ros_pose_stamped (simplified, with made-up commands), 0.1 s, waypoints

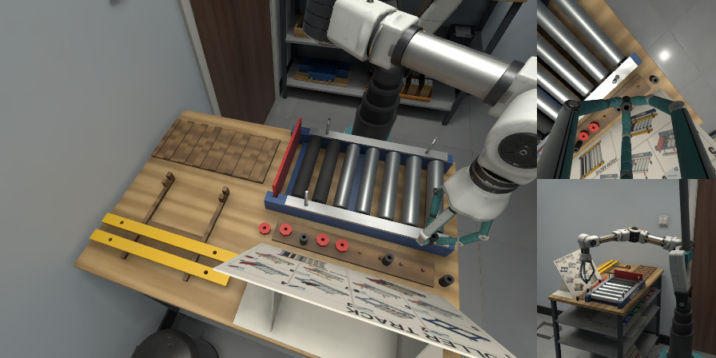R 679 115 134, 1 0 -100, 96 29 1, 14, tips 0 -13 199, 12 7 199, -12 7 200. Base. Camera 983 -86 683, -52 -24 -82, -32 95 -7
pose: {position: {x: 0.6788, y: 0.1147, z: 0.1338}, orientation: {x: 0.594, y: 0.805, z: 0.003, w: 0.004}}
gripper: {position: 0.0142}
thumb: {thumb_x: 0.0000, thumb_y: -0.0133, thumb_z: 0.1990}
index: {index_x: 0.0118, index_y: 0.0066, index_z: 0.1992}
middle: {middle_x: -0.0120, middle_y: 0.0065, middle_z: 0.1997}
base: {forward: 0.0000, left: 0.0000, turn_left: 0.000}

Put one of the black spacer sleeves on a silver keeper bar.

pose: {position: {x: 0.6357, y: 0.1234, z: 0.1838}, orientation: {x: 0.597, y: 0.802, z: 0.000, w: -0.001}}
gripper: {position: 0.0000}
thumb: {thumb_x: 0.0000, thumb_y: -0.0044, thumb_z: 0.1959}
index: {index_x: 0.0009, index_y: 0.0024, index_z: 0.1952}
middle: {middle_x: 0.0013, middle_y: -0.0018, middle_z: 0.1947}
base: {forward: -0.0002, left: 0.0005, turn_left: 0.000}
